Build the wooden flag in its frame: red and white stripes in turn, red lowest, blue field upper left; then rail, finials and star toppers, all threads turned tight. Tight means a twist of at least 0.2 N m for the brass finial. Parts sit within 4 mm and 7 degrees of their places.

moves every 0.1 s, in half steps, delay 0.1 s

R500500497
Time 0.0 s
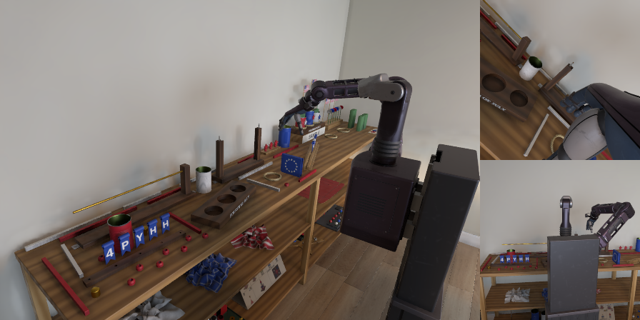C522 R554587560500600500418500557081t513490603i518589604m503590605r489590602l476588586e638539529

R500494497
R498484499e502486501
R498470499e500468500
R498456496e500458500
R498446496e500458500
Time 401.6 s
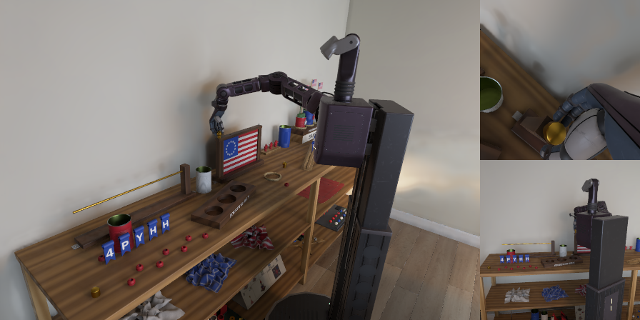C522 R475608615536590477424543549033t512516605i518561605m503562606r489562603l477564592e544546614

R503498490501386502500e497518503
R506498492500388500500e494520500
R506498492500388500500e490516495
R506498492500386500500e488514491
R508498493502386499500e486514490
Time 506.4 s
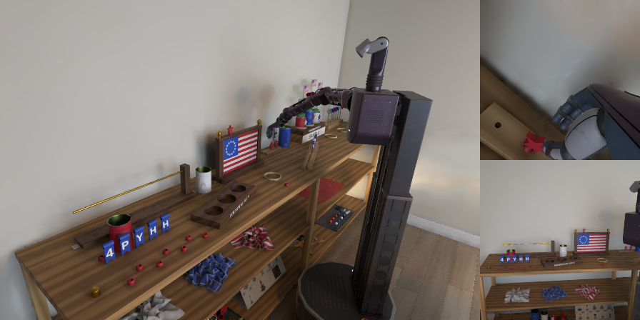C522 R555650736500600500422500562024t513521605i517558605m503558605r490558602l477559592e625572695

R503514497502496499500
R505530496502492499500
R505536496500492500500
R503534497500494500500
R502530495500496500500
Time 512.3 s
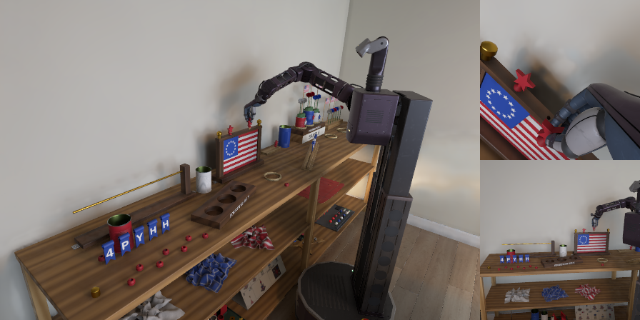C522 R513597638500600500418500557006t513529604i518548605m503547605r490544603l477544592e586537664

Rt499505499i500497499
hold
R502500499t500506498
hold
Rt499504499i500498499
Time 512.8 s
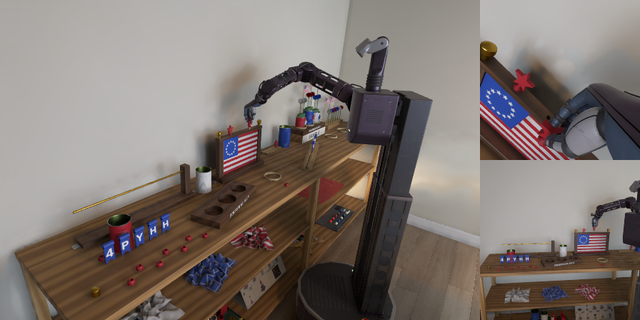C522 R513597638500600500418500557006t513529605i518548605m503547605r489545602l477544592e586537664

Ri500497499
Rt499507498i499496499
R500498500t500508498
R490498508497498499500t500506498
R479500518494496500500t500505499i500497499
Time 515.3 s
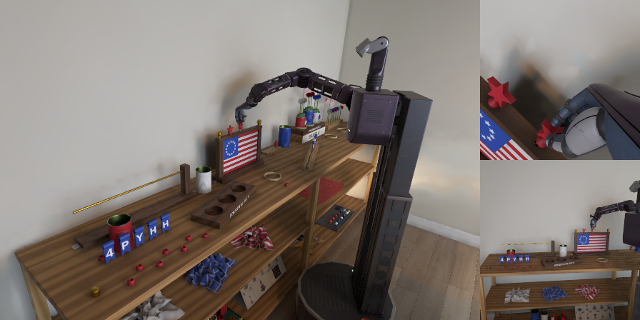C522 R501603648497600497416499555006t513530605i518548606m504547605r490545603l477544592e583544665

R503502497t500505498
Rt499503499i500497499
R502502499
Rt500502499i500498499
Rm499500500
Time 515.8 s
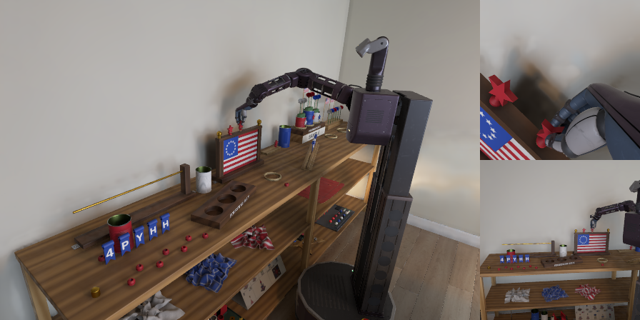C522 R502604648497600497416499555006t513529605i518548606m504547605r490545603l477544592e583545665

hold
Rt500505499i500497499m500499500
Rt500509497i500495498m500498499
R501502496501502502500t500510497
R501506496t500509497
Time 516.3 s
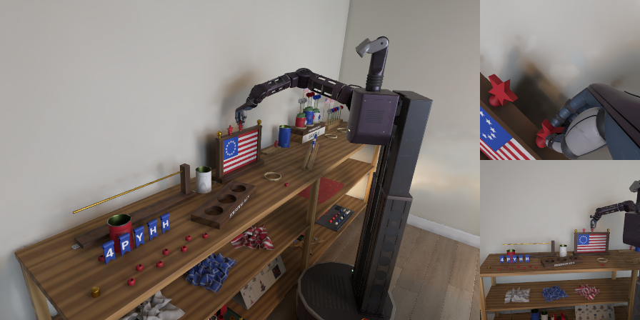C522 R502604648497600497416499555006t513529604i518548605m503547605r490545603l477544592e583545665

R502506495503502501500
R503504497t500509497i499494498
R503502497t500510497r500498499
Rm501498499
hold
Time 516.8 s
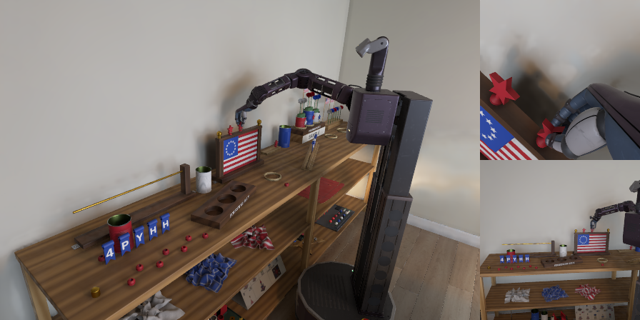C522 R502606648496600498417498556005t513530604i517548605m503547605r490545602l477544592e583545664

hold
Rt500505499i500497499m500499500r500499500
R501498497t500500499i501500500m499500500r500501500
Rt500498500i500502500m499502500r500502500l500502500
Rt500496500i500504500m500504500r500504500l500505500
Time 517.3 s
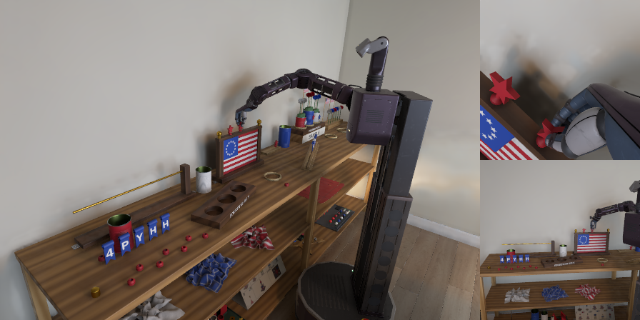C522 R502606648496600498417498556006t513529604i517549605m503547605r490545602l477544592e583545664

Rt500493500i499508500m500508500r500510500l500512500
Ri500506500m500507500r500510500l500511500
Rl500509500
Rm500502500
R501490497
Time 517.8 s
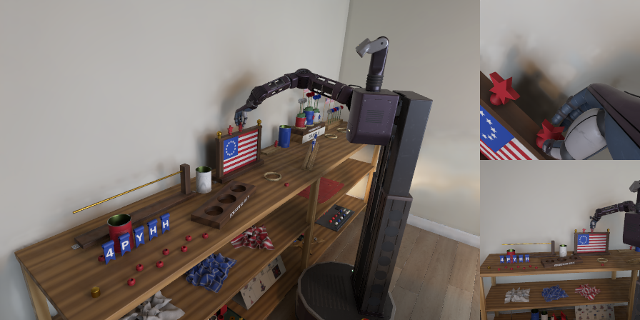C522 R502606648496600498417498556021t513522604i517556605m503555605r490556602l477557592e583545664

R504476499
R509466507
R518464521
R531470538
R540476552502502499500e541484538
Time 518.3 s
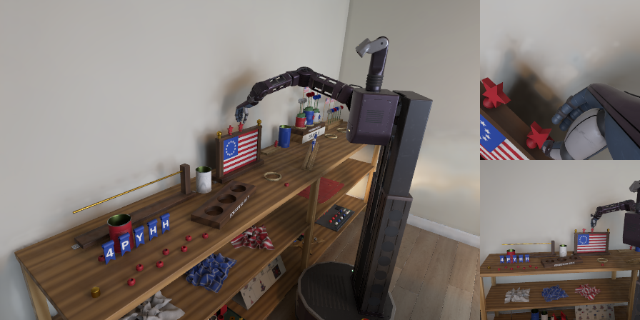C522 R503600650496600498417498556022t513522604i517557605m503556605r490557602l477559592e585543667

R546486564501504497500e548492545
R553492572e556496550
R557496577501502497500
R559496581501502497500
R559496583501504497500e570526554
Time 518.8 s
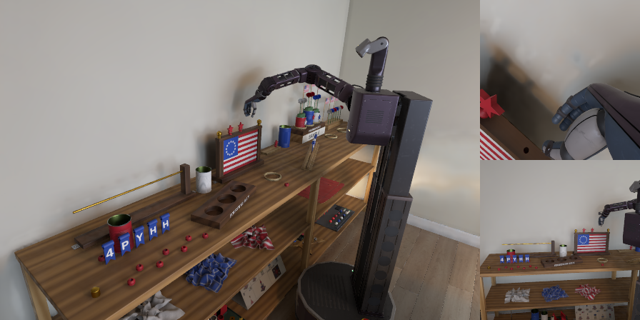C522 R516596668497600499418498557022t513522604i517557605m503556605r490557602l477559592e599541679

R562496584
R562496584501504497500
R559494583
R559496583
R560496585502504499500
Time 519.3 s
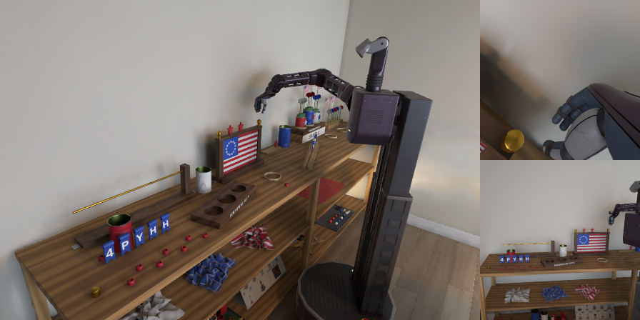C522 R531596691499600499420499560022t513522604i517557605m503556605r490557602l477559592e618547691

R560502585501504497500
R556512584
R549524584502502499500
R544534582502502499500
R537540574
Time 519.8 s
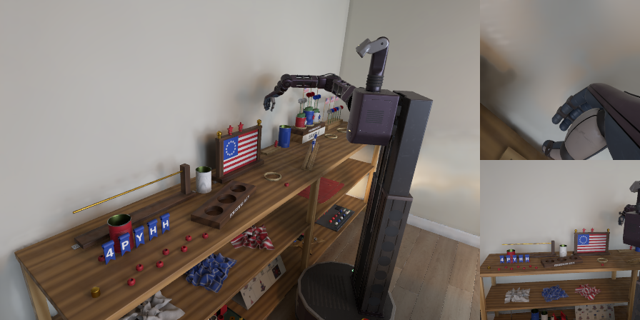C522 R546598714500600500421500561022t513522604i517557605m503556605r490557602l477559592e633555696

R530540566
R527538556
R520532544
R513520529
R507508513
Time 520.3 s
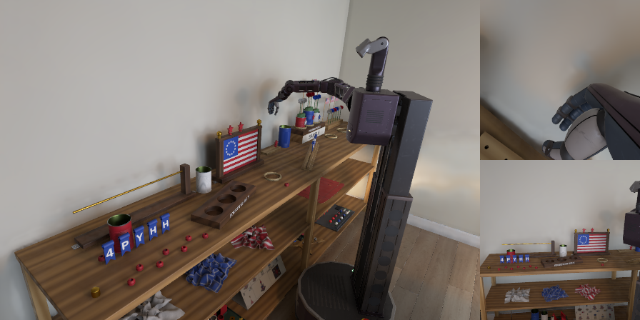C522 R554609732500600500421500561022t513522604i517557605m503556605r490557602l477559592e637560697

hold
hold
hold
hold
B498496500
B492487501
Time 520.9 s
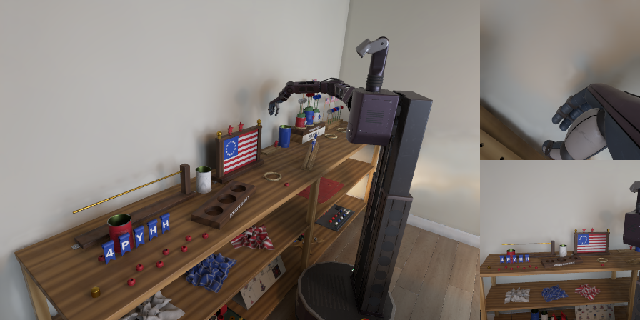C522 R555610734500600500421500562022t513522604i517557605m503556605r490557602l477559592e637560697

B484475502
B480467502
R511500507 B481468502
B486477501
hold
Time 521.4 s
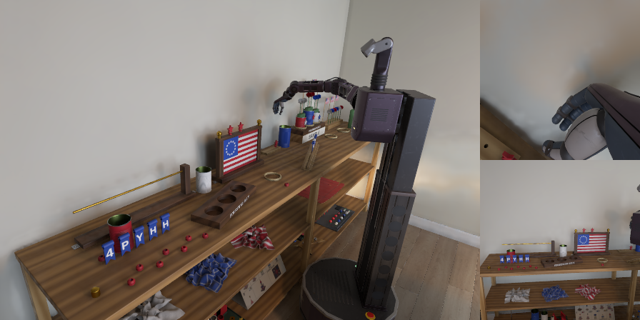C522 R565610745500600500421500561022t513522604i517557605m503556605r490557602l477559592e646560708

hold
hold
hold
hold
hold
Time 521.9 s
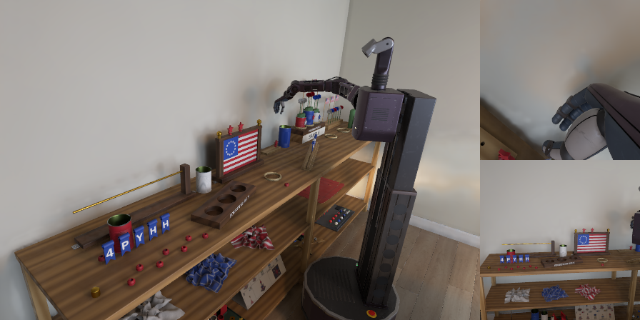C522 R565609745500600501421500561022t513522604i517557605m503556605r490557602l477559592e648560710

hold
hold
hold
hold
R502502499i500501500m500502500r500501500l499501500
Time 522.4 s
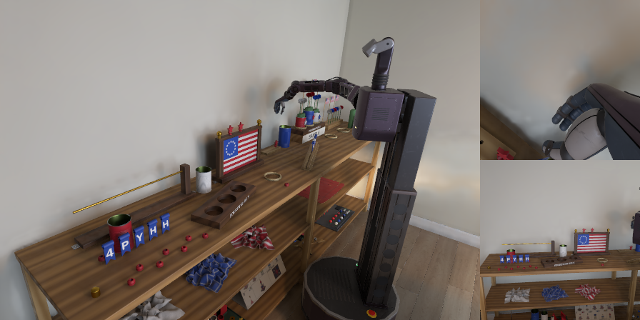C522 R565610746500600500421500561022t513522604i517557605m503556605r490557602l477559592e648560710

R501516497
R501534497500498500500r500501500
R499550498
R499562498500498500500
R501576497500498500500
